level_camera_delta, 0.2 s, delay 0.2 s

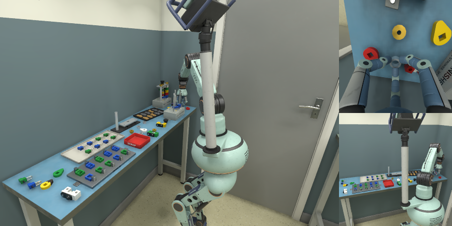R 125 564 1671, 0 100 0, -71 0 71, 20, tips 0 -18 146, 16 9 146, -16 9 146. Base. Camera 597, 1 36 93, 100 -3 0

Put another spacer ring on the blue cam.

R494400483500480500485t500515493i481489489m519490489 B500500500
